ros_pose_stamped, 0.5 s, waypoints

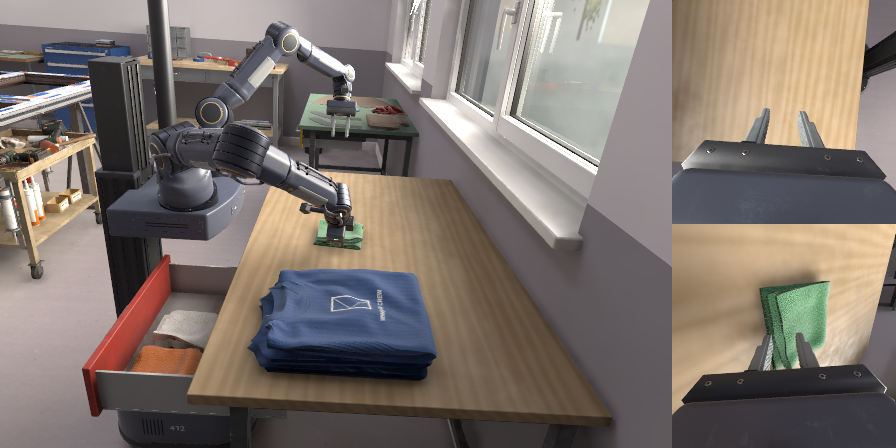R 483 -136 838, 8 66 -75, 9 75 66, 33. L 486 396 1012, -1 -42 -91, -100 2 0, 40. Base. Camera 424 -1348 1421, 4 91 -41, 100 -1 7
right_pose: {position: {x: 0.4830, y: -0.1360, z: 0.8378}, orientation: {x: 0.057, y: 0.934, z: 0.352, w: 0.019}}
right_gripper: {position: 0.0329}
left_pose: {position: {x: 0.4861, y: 0.3961, z: 1.0120}, orientation: {x: 0.684, y: -0.697, z: 0.151, w: 0.152}}
left_gripper: {position: 0.0402}
base: {forward: 0.0000, left: 0.0000, turn_left: 0.000}

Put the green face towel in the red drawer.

right_pose: {position: {x: 0.4808, y: -0.1547, z: 0.8434}, orientation: {x: 0.057, y: 0.940, z: 0.335, w: 0.018}}
right_gripper: {position: 0.0342}
left_pose: {position: {x: 0.4861, y: 0.3961, z: 1.0118}, orientation: {x: 0.684, y: -0.697, z: 0.151, w: 0.153}}
base: {forward: 0.0001, left: 0.0000, turn_left: 0.000}
